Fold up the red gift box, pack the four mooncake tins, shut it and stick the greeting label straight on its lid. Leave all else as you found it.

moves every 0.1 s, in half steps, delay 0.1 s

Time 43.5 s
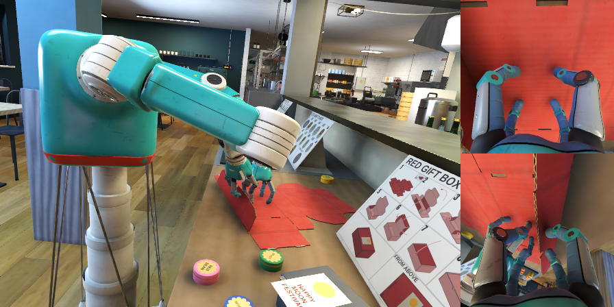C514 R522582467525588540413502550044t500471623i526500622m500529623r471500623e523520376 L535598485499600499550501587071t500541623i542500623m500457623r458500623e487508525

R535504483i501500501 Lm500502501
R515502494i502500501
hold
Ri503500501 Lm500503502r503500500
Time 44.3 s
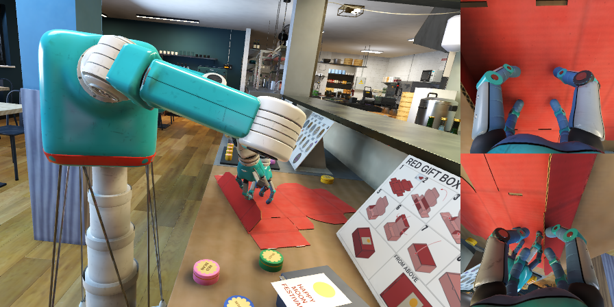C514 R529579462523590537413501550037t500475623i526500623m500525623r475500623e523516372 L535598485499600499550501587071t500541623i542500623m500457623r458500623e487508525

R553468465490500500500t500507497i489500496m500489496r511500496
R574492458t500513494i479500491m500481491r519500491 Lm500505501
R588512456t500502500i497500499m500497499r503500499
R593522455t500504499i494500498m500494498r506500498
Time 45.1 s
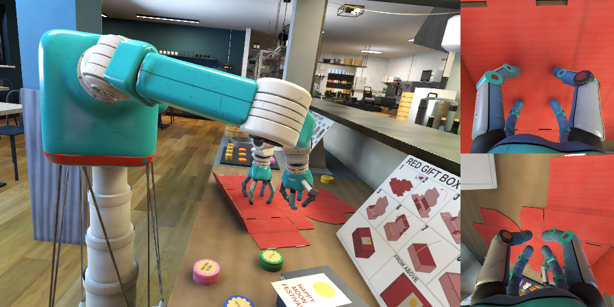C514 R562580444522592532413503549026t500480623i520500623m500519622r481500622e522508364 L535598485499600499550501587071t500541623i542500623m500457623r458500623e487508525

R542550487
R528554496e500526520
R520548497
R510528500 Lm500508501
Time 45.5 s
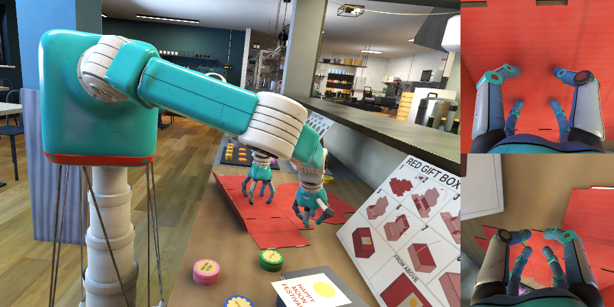C514 R571591441522592532413504549030t500478623i522500623m500521623r479500623e522514367 L535598485499600499550501587071t500541623i542500623m500457623r458500623e487508525

hold
hold
Lm500509501
R502500501 Li503500502
R501508506
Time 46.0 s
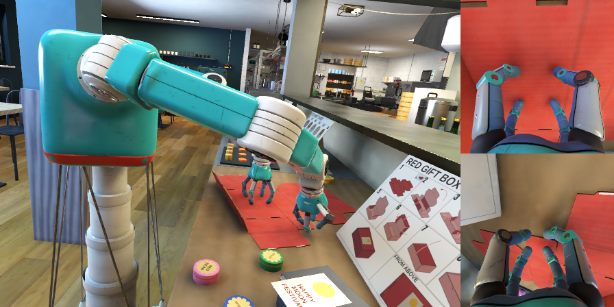C514 R571593441522592532413504549030t500478623i522500623m500522623r479500623e522516369 L535598485499600499550501587071t500541623i542500623m500457623r459500623e487508525

R499514512
R495514516 Lm500510501
R497508518500502500500
R497506518
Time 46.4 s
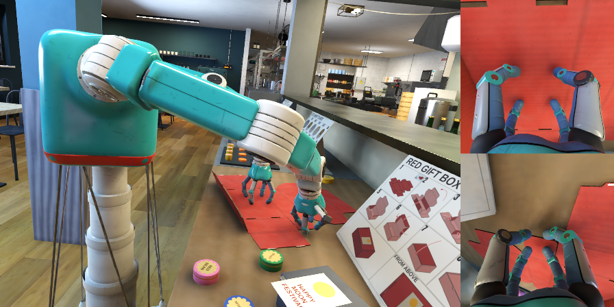C514 R571596444522592532413504550030t500478623i521500623m500522623r479500623e522517371 L535598485499600499550502586071t500541623i542500623m500457623r459500623e487508525

R496504519 Lm500511500
hold
Ri502500501 Li502500502r501500500
hold
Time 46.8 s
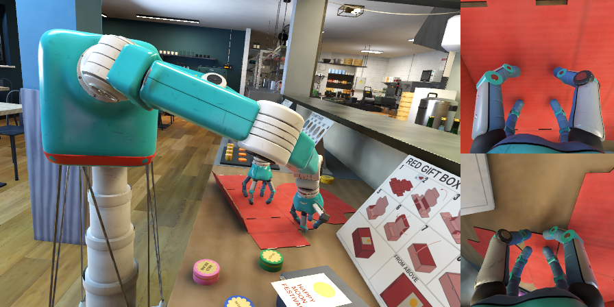C514 R571596446523592531414505550030t500478623i521500622m500522623r479500623e523518373 L535598485499600499550502586071t500541623i542500623m500457623r459500623e487508525

Lm500512500r501500501
R497504508503498502500
R497500508515496506500i502500502
R495496506529496511500
R495492504535496513500
R499490502535494513500i499500500 Li502500502m500511500
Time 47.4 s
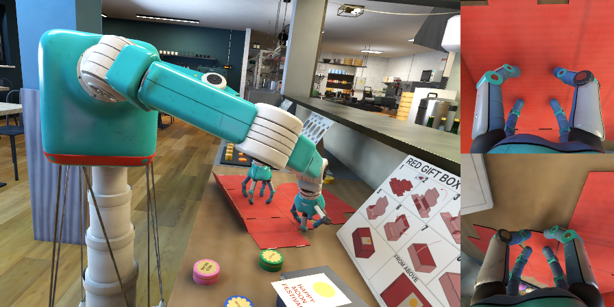C514 R570595446519589541413496548030t500478623i523500624m500522623r479500623e521519370 L535598485499600499550501587070t500541623i542500623m500458623r459500623e487508525

R499484502533494512500i498500500 L492534504r500500501
R498476506530496510500i497500499
R496470512520498507500i496500499 Li502500502
R496468519508498503500 Lr499500500
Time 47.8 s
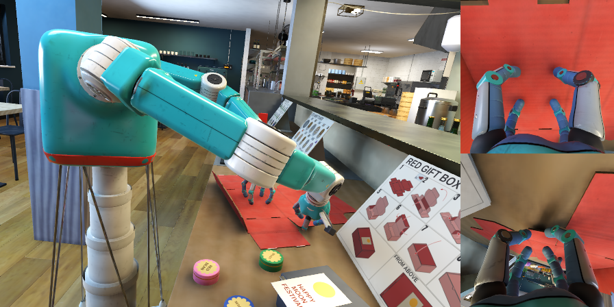C514 R570591445510578561412478542030t500478623i525500624m500522623r479500623e517525364 L535598485499600499550501587069t500541623i542500623m500458623r459500623e487508525

R493468530491500498500i495500499
R490468540482504494500e524448521
R486470552477506490500i495500499
R481478566477504488500i495500499
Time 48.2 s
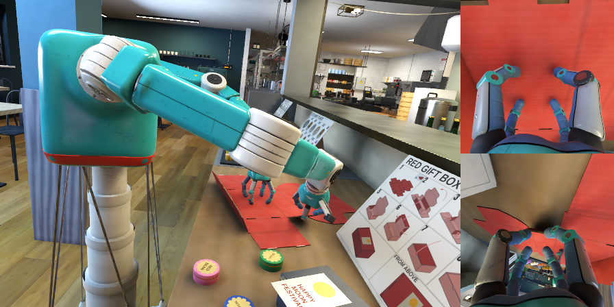C514 R569584449512581557412482544030t500478623i524500623m500522623r479500623e520518365 L535598485499600499550501587069t500541623i542500623m500459623r459500623e487508525

R480490580486502492500 Lm500510500
R482496581
R482512578 Lr499500501
R482528574 Lm500509500
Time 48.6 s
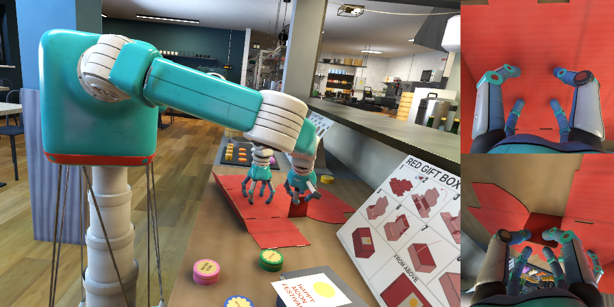C514 R565581464518587547412493547030t500478623i520500623m500522623r479500623e525513377 L535598485499600499550501587069t500541623i542500623m500459623r459500623e487508525

R486540559i500500501
R492542541i501500500 Lr498500501
R497528520
R500510507i502500500 Li501500502m500508500
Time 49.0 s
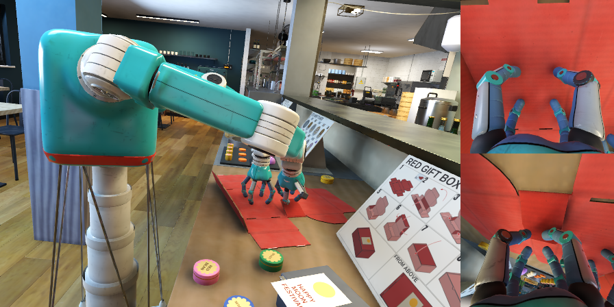C514 R562589477518587547412492547030t500478623i519500623m500522623r479500623e524519389 L535598485499600499550501587069t500541623i542500623m500459623r459500623e487508525

Ri502500501
hold
Ri503500501
hold
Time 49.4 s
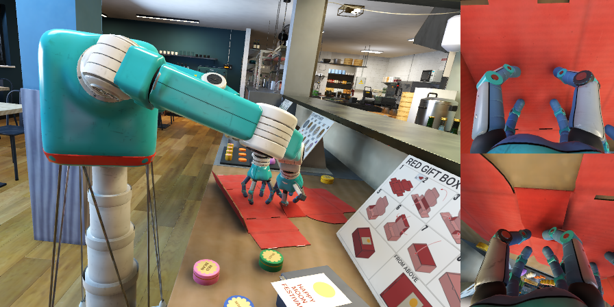C514 R561590478518586547412492547030t500478623i520500623m500522623r479500623e524520390 L535598485499600499550501587069t500541623i542500623m500459623r459500623e487508525

hold
R503502500 Lm500507500
hold
R503502500
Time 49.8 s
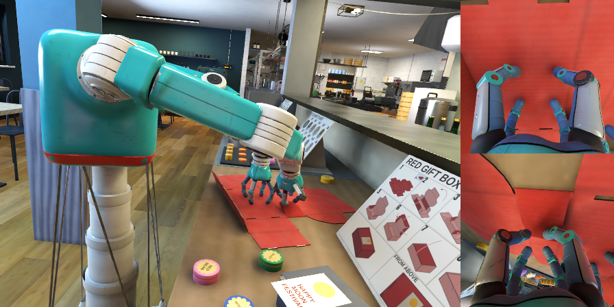C514 R561590477518586547412492547030t500478623i521500623m500522623r479500623e524520390 L535598485499600499550501587069t500541623i542500623m500459623r459500623e487508525

Lm500507501r497500501
Lm500506501
Ri502500500
R501490496494500498500t500491500i512500500m500509500r491500500e506482502
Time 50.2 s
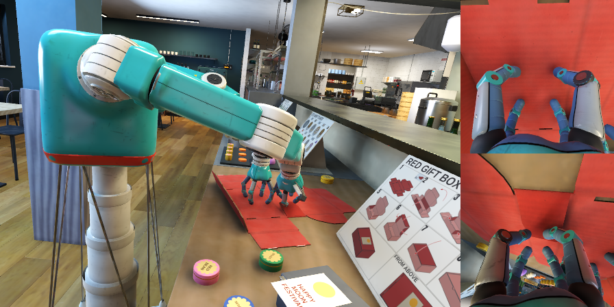C514 R561590477518586547412492547030t500478623i522500623m500522623r479500623e524520390 L535598485499600499550501587069t500541623i542500623m500459623r459500623e487508525

R500470487485502494500i514500500
R500448473476504489500i514500500
R502434457465506487500i509500500
R502432447462508487500i501500500 Lm500505501
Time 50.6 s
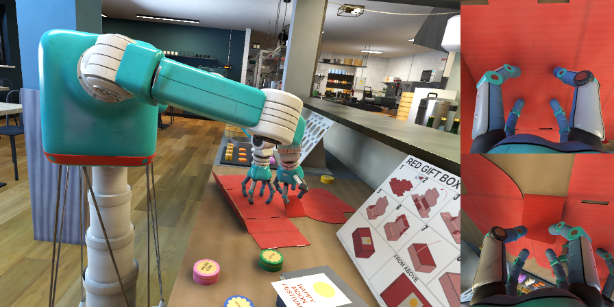C514 R561583472524591534413505550047t500470623i534500623m500530623r471500623e526513389 L535598485499600499550501587069t500541623i542500623m500459623r459500623e487508525

R502440444467506491500i496500500 Lr496500501
R503466450475504494500i495500500
R503498465484502495500i496500500
R503532482491502498500
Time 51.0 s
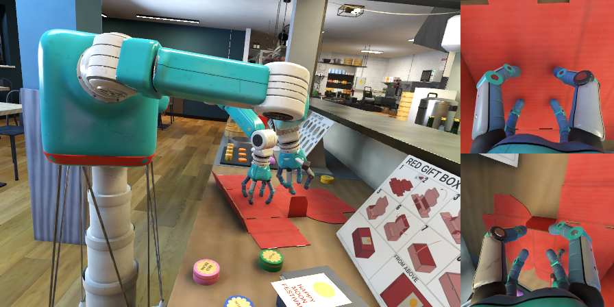C514 R561572460533594512416523550048t500469623i532500623m500530623r470500623e528500387 L535598485499600499550501587069t500541623i542500623m500459623r459500623e487508525

R502558497 Lm500504501
R502564504e496534515
R500556507e497528518
R500538507
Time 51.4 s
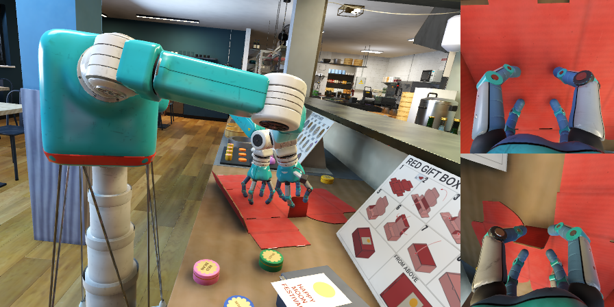C514 R562584459533594509417524550048t500469623i531500623m500530623r470500623e527506389 L535598485499600499550501587069t500541623i542500623m500459623r459500623e487508525

R499518504 Li501500503
Lm500503501
Lr495500500
hold
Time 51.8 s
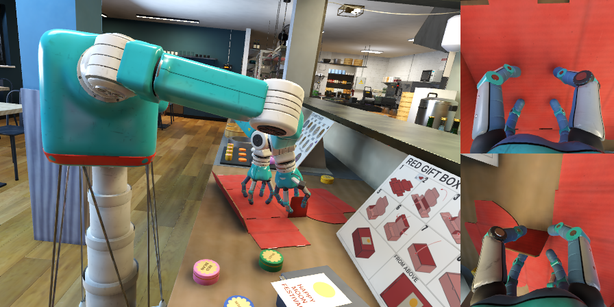C514 R561588460533594510417524550048t500469623i531500623m500530623r470500623e527508391 L535598485499600499550501587069t500541623i542500623m500459623r459500623e487508525

Rt500505500i495500500m500495500r505500500 Li501500502
hold
Ri495500500m500495500r505500500 Lm500502501
Rt500505500i495500500m500495500r505500500 Lr498500501
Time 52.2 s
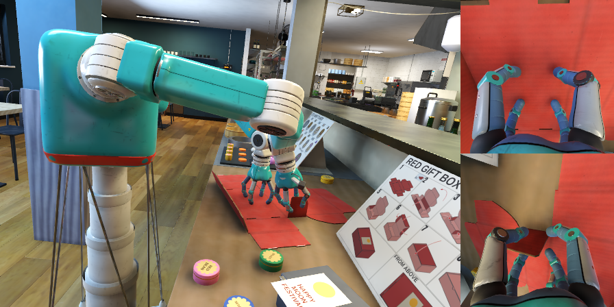C514 R561588460533594510417524550040t500473623i527500623m500527623r473500623e527508390 L535598485499600499549501587069t500541623i542500623m500459623r457500623e487508525

Ri495500500m500495500r505500500
Rt500504500i495500500m500495500r505500500
Rt500505500i495500500m500495500r505500500 Lr499500501
Ri495500500m500495500r505500500
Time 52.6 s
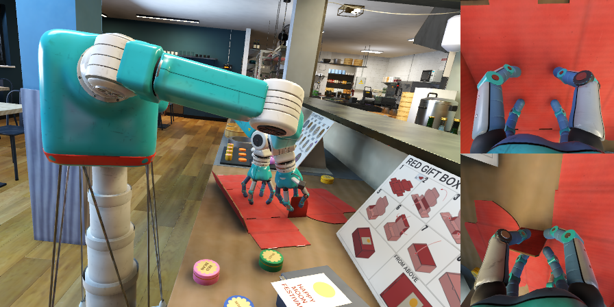C514 R561588460533594510417524550031t500478623i522500623m500522623r478500623e527508390 L535598485499600499549501587069t500541623i542500623m500459623r457500623e487508525

Rt500505500i495500500m500495500r505500500 Lm500501501
Rt500505500i495500500m500495500r505500500
Rt500505500i495500500m500495500r505500500 Lr500500501
Rt500505500i495500500m500495500r505500500
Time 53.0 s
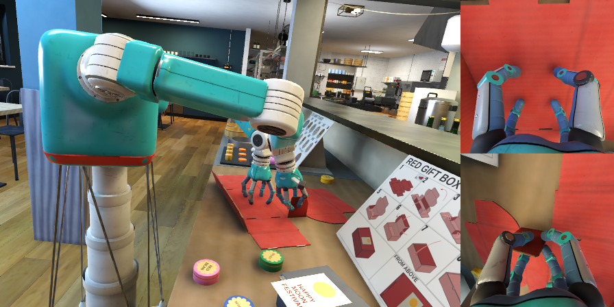C514 R561588460533594510417524550019t500484623i517500623m500516623r484500623e527508390 L535598485499600499549501587069t500541623i542500623m500459623r457500623e487508525

Rt500505500i495500500m500495500r505500500
Rt500505500i494500500m500494500r506500500 Lr501500500
Rt500505500i494500500m500494500r506500500
Rt500505500i494500500m500494500r506500500 Li501500501m500500501
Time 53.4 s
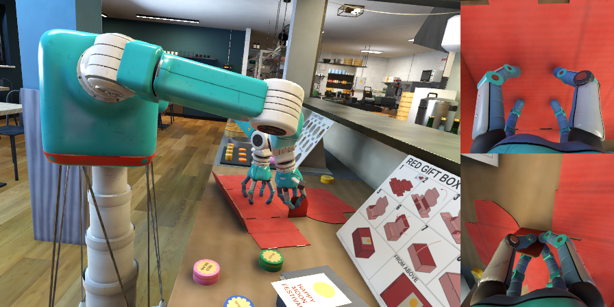C514 R561588460533594510417524550008t500489623i511500624m500511624r489500624e527508390 L535598485499600499550501587069t500541623i542500623m500459623r457500623e487508525

Rt500500499m500499499r501500499
Rt500504497i494500496m500493496r507500496 Lr502500500
Rt500507496i489500493m500488493r512500493 Lm500500501
Rt500510495i486500491m500485491r515500491 Li501500502
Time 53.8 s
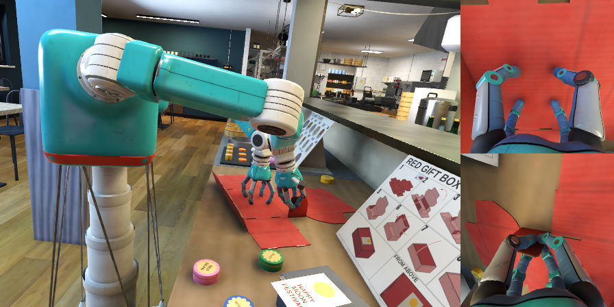C514 R561588460533594510417524550006t500490623i509500624m500509624r491500624e527508390 L535598485499600499550501587069t500541623i542500623m500459623r457500623e487508525

Ri487500492
Lm500499501r503500501
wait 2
Lr504500501
Lm500499502
R502498501 Li501500503
hold
Lm500498502r505500501
Lr505500500
hold
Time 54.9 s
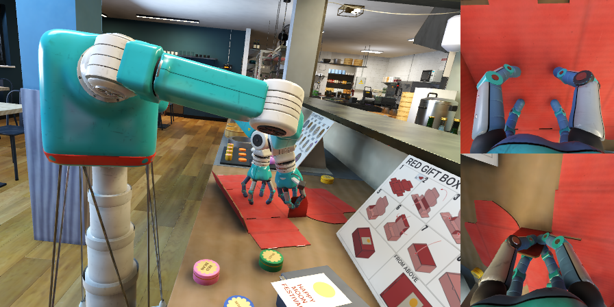C514 R561588460533594510417524550004t500492623i508500623m500508623r492500623e527508391 L535598485499600499550501587069t500541623i542500623m500459623r457500623e487508525

R499498502
R487496498 Lr506500500
R472494494
R462498491 Lm500497501
R459506492
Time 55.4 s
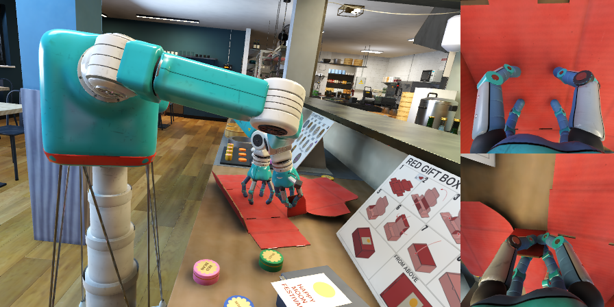C514 R558587459534594510417525550003t500492623i508500623m500508623r492500623e527508389 L535598485499600499550501587069t500541623i542500623m500459623r457500623e487508525

R457514491
R458520489 Lr507500500
R461528489m500488493r512499493 L495534504
R467536491
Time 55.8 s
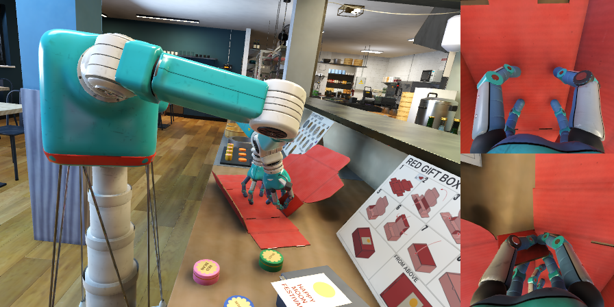C514 R551589457535593510417525550003t500492623i508500623m500508623r492500623e527509387 L535598485499600499550501587069t500541623i542500623m500459623r457500623e487508525

R473540493 Lm500497501
R479538494 Li500500502m500497501
R488528496 Lr507500499
hold
